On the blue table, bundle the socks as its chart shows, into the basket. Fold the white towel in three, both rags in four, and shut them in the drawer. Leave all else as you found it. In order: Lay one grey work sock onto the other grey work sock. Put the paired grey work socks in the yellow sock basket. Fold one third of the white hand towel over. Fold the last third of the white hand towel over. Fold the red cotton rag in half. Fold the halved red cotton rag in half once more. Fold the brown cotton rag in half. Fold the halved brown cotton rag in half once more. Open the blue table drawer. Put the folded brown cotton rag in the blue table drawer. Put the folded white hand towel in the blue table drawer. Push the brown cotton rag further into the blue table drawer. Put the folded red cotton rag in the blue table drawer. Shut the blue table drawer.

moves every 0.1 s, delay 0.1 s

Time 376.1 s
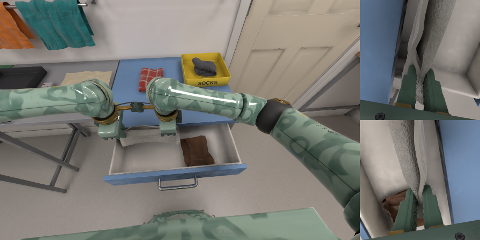C555 R490615318499600509491491599010e561572304 L446615313499600508509508401011e383544278 E495555

R500500500
hold
hold
hold
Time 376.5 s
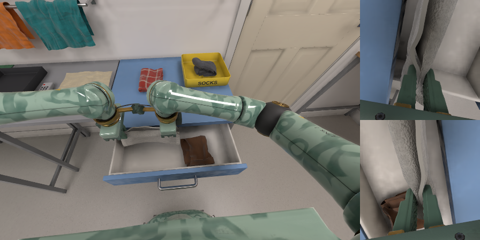C555 R490617318499600509491491599010e561573304 L447616313500600508509508401011e383544278 E495555

hold
hold
hold
hold
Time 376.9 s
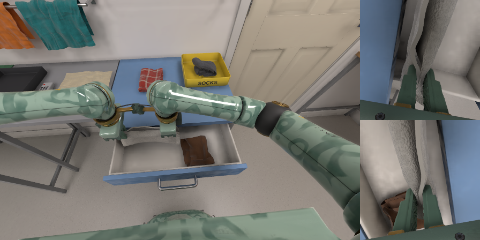C555 R490617317499600509491491599010e561573304 L446616313499600508509508401011e383544278 E495555

L500500499
hold
hold
hold
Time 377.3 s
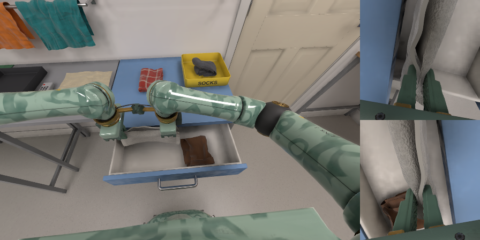C555 R490617318499600509491491599010e561573304 L447616313499600508509508401011e383544278 E495555

hold
hold
hold
hold
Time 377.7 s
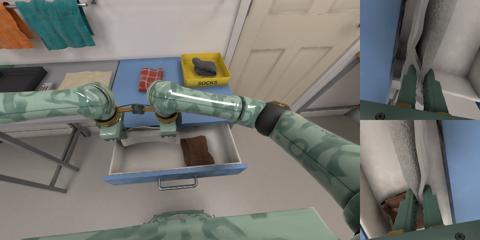C555 R490617318499600509491491599010e561573304 L447616313499600508509508401011e383544278 E495555

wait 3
R501503503501500500500 L499503503501500500500
R501508506502500500500 L499508505502500500500
R500514507503499500500 L500514507503500501500
R500517506504499500500 L500517506503500501500
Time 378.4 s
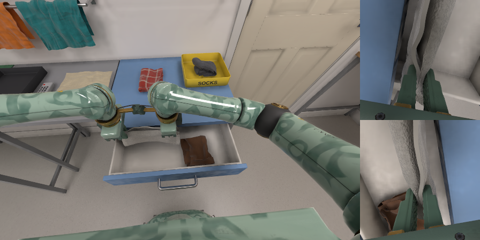C555 R490619319499600510491490599010e561574303 L446618315500600510509510401011e383545278 E495555

R500519504503500500500 L500519503
R501519500 L500520499
R501519492499500500500 L500519493500500500500
R502518487497500500500 L501518486498500500500
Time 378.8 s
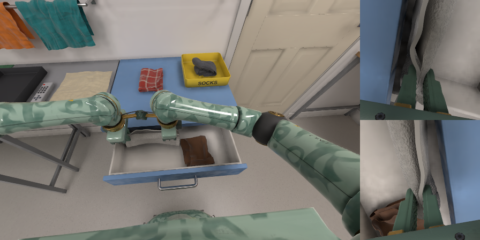C555 R490627320499599512491488599010e561579300 L447627316499599511509512401011e385550279 E495555

R502518483496500499500 L501518482496500500500
R502517481496500499500 L502517481495500499500
R502516480494500499500 L502516480494500499500
R502515479492500499500 L501515479492499499500
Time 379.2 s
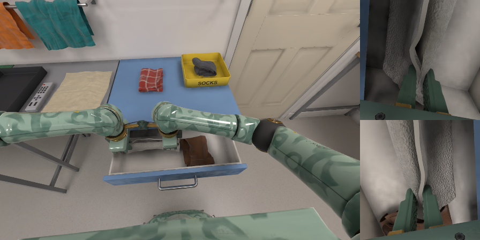C555 R491635312500600505491495600010e562584296 L447635308500600505509505400011e385555277 E495555

R502515479491500499500 L502515479491500500500
R502515480491499499500e500510491 L502515480491500500500
R502514481490499499500 L502515481491500499500
R502513483490500499500 L501513483491500499500
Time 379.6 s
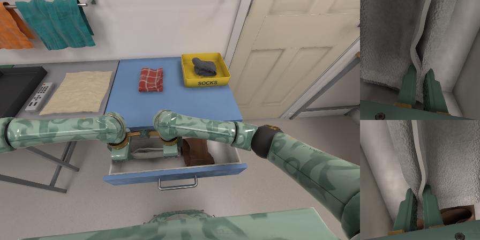C555 R491641304501600494491506599010e561587294 L448641300500600493509493401011e386558277 E495555

R502511487492500500500 L501511487492500499500
R501508491494500500500 L501508490494500500500
R501504495 L500504495497500500500
L500501498
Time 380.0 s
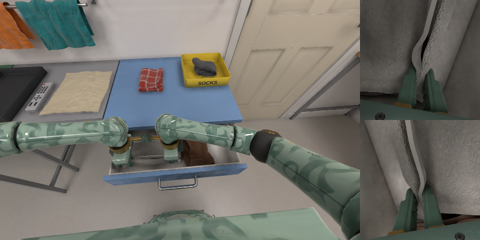C555 R492645300501599484491516598010e561589292 L448645295501599484509484402010e387561277 E495555

hold
hold
R501502499500500500500 L500502500
R500504499501500500510 L499504500501500500510
R500505500502500500506 L499504500502500500506
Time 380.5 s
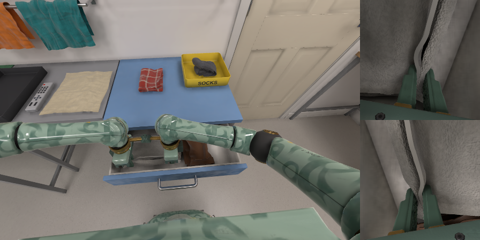C555 R492646299501599484491516598010e561590292 L448645295502599483509483402010e388561277 E495555

R500504501502500500508 L500503501503499500507
R500503502502500500500 L500503501
R501502503502500500511 L499502502502500501511
R501502503502500500500 L499502503502500501500
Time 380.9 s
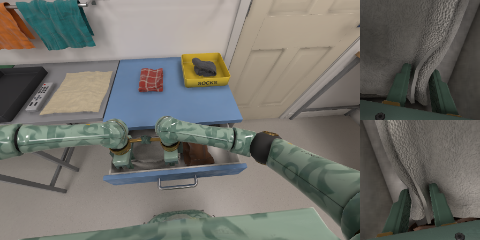C555 R491647300501599487491513599027e561590291 L448646296502599487509487401027e387562277 E495555

R501503503502500500512 L499502503503500500512
R500502503503500500500 L500502503
R500502503502500500511 L500502503502500500511
R500502503502500500500 L500501504502500501500
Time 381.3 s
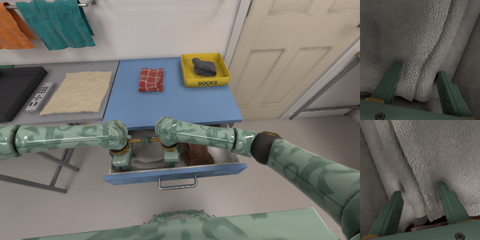C555 R491646301500600492491508599060e562590291 L448646297501600491509491401059e387562276 E495555

R500502504502500500504 L499502503502500501504
R500502503 L499501503501500500500
R500501503 L500501503
L500501502
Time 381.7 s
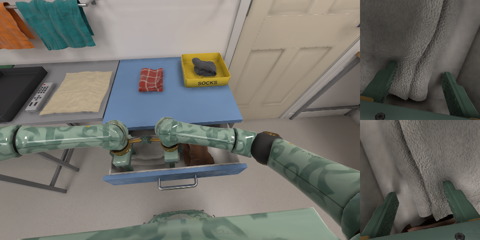C555 R491647302500600494490506599064e562590291 L448646298500600493509493401064e387562276 E495555

hold
hold
R500493500 L500493500
R500484501 L500485501
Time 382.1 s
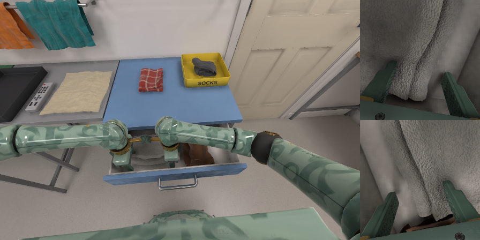C555 R491646303500600494490506599064e562590291 L448646298501600493509493401064e387562276 E495555

R500474502 L500476502
R501469501500500499476 L500469502500499500491
R502470500 L501463503501495500500
R505474499499500500500 L501460504502491500500e495474504
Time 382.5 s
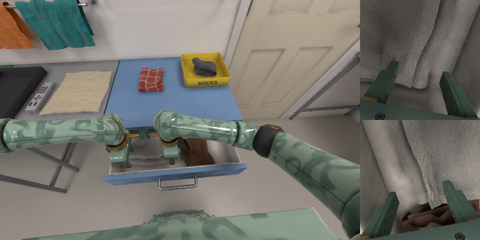C555 R492637303501600494491506599049e562586295 L448637299501600494510493401055e385556276 E495555

R510477500498500500500 L501457507502487501500
R515480500498500500500e513489506 L502456510502485501500
R517484499498500500500e515491503 L503459512502485501500
R517488499498500500480e516493503 L503465512502485500497
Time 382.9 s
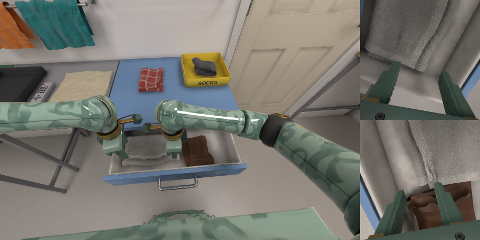C555 R495627303501600492491508599040e566580299 L448619302501600497527497404055e383545278 E495555

R515493499498500499500e513495502 L503472513502485500500
R512497499 L502479515503485499500
R510499499499500500500 L502483517503485498500
R509500498499500500500 L502484518502485498500
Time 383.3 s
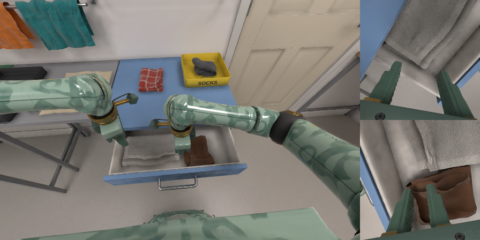C555 R502624303501599490491510599020e572578300 L449607307501600501547500412052e384537279 E495555

R509500498498500500500 L502485520502484498500
R508500498 L502487521502484498500
R508500498499500500500 L502488523502485497500
R508500498499500499500 L502489524503485497500
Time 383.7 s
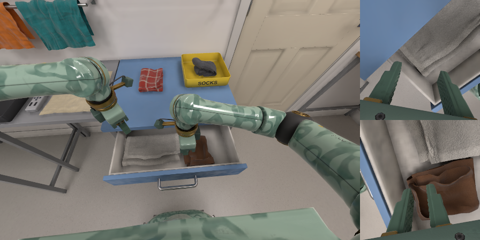C555 R506624302501599488491512599020e577578299 L450601317504600505568501427052e385533281 E495555

R507500498 L502490526503485498500
R507499498499500500500 L502492527502485498500
R507499498498500500500 L502493528502485498500
R507500498498500500487 L502495528503485498500
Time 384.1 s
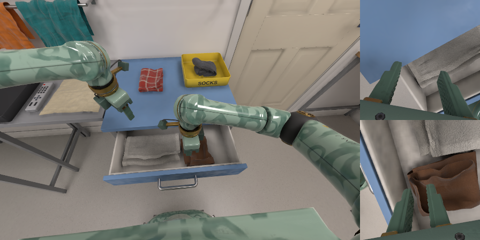C555 R508624302501599487491513599020e579577299 L451597327505600508581501441052e388532284 E495555

R507500498 L502497529503484498500
R508500497499500500500 L502498530503485498500
R508500498 L502499532504485498500
R508500498498500500500 L502500534504485499500
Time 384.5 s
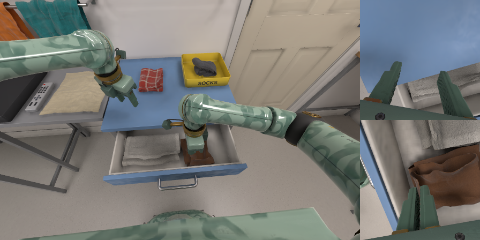C555 R511624301501599485491515598004e582577298 L452596339505599513592500461052e393531288 E495555

R508500498 L502502536504485499500
R508501498498500499500 L502503538504485499500
R507501498 L502504539504485500500
R507501499499500500500 L501504541504486500500
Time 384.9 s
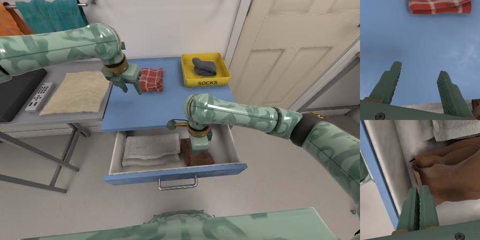C555 R515624300502598482491518598004e584576297 L452597355503598519598500482052e401533293 E495555

R507501498499500500500 L501505540504486500500
R507501498499500500500 L501506537504487499500
R505501499499500500500 L501506530504490500500
R504500499 L500505523503493500500
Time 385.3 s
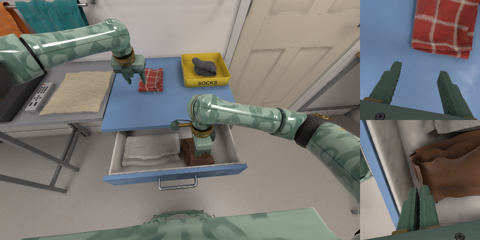C555 R518625299502598481491519598004e587576296 L453599371499597523600500502052e413536299 E495555

L501502513502496500500
hold
hold
R500500500
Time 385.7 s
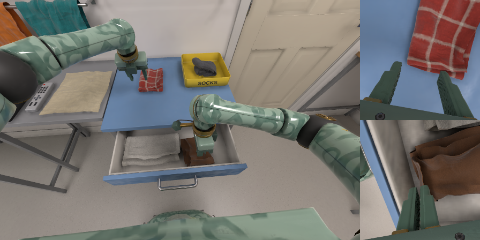C555 R519625299502598480491520598004e588576296 L453600378498597526600500509052e420538301 E495555

hold
R502502497499500500500
R503504495
R505507493499500500500e504508492
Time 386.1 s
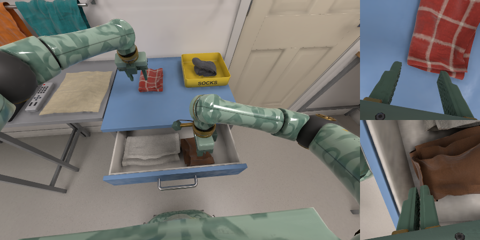C555 R519625299502598480491520597004e588577296 L453601378498597526600500509052e420538301 E495555

R506510492499500500500
R506512493499500500500
R506513493499500500500
R504513495499500499500
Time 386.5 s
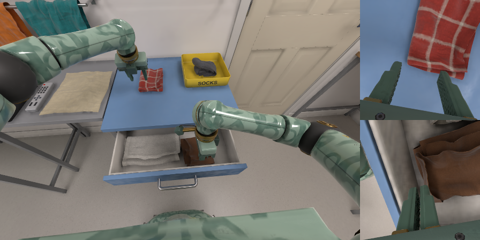C555 R521629296502598478491522597004e590580292 L453601378498597526600500509052e420538301 E495555

R502513497499500499500
R500514500499500500500
R500515502
R500515503
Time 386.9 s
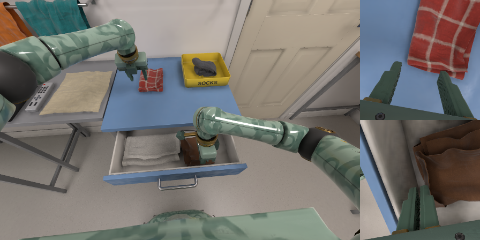C555 R522635295503597476491524597004e590583289 L453601378498597526600500509052e420538301 E495555

R500515503
R500515502
R500515502
R499514502
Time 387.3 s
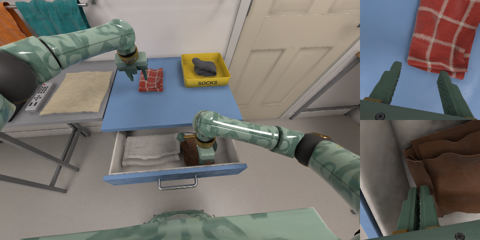C555 R522642296503597476491524597004e589586287 L453601378498597526600500509052e420538301 E495555

R499513501
R500510501
R500508501e498506494
Re499505495
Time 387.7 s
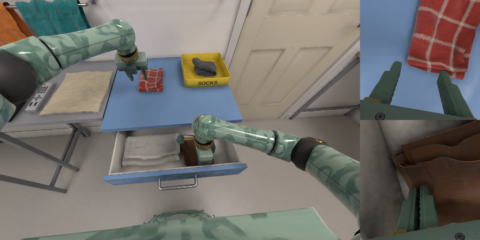C555 R522647297502597476491524597003e588589285 L453601378498597526600500509052e420538301 E495555

hold
hold
hold
R501500501
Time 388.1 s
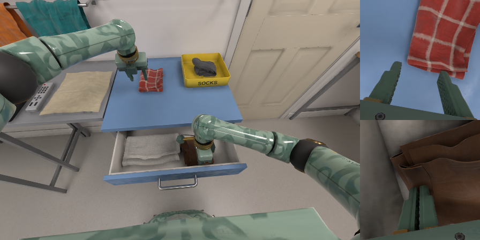C555 R522647298502597476491524597002e588589285 L453601378498597526600500509052e420538301 E495555

R501496502
R500488503
R500480504
R500477504
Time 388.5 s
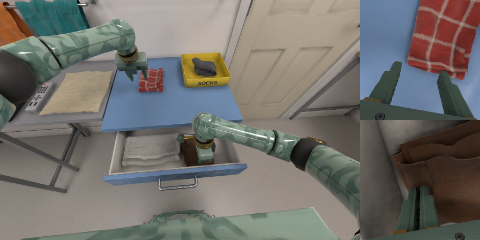C555 R522645298502597476491524597004e588588286 L453601378498597526600500509052e420538300 E495555

R501477503
R502477503
R503478502
R504482502
